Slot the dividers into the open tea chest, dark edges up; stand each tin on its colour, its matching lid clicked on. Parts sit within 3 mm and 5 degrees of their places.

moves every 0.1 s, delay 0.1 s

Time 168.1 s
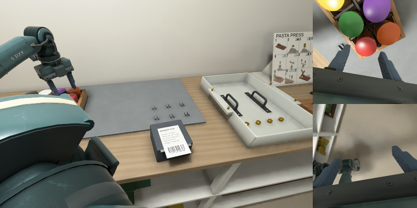C539 R632578214516597516572500430110e602557140 L405586375500600500555500584061e392544303 E545539

R510534481502501498500e476535489
R506521487e483517490
R503509494500500499500e492505495 L500500500
R501502498
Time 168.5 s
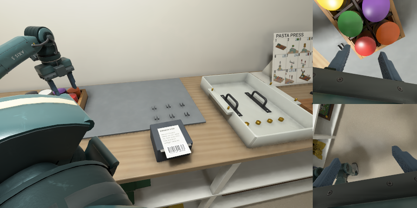C539 R634588208518597519571500430110e594567137 L405586376500600500555500584061e393544303 E545539

hold
hold
L500511501
L500521501500501500500
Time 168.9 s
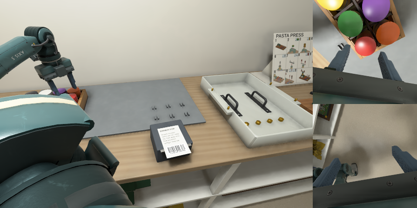C539 R634589208518597518571500430110e594567137 L405589376500600500555500583061e393544303 E545539

L500523501
L500518501
L500510500
hold
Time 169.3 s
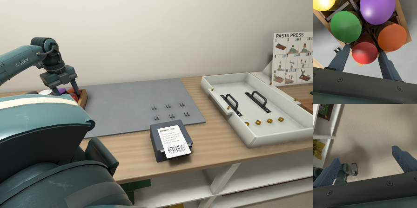C539 R634588208518597518571500430110e594567137 L405595376500600500556500583061e392544302 E545539

hold
L500500500500500500479
hold
hold
hold
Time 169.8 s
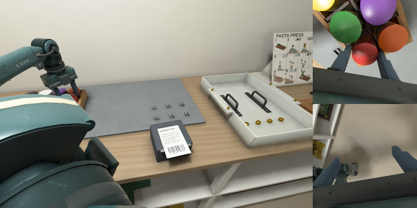C539 R634588208518597518571500430110e594567137 L405595376500600500556500583052e392544302 E545539

hold
hold
L500492500
L500485500
Re500506502 L500487500
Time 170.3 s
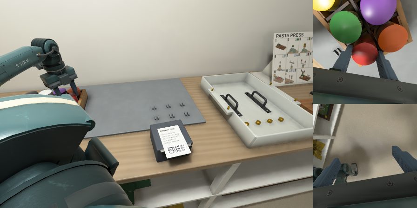C539 R634588208518597518571500430110e594567137 L405593376500600500556500583051e392544302 E545539

Re501511506
Re501515509
R497499506501500499470 L500493500
R490499517503498499500e503505505 L500477500
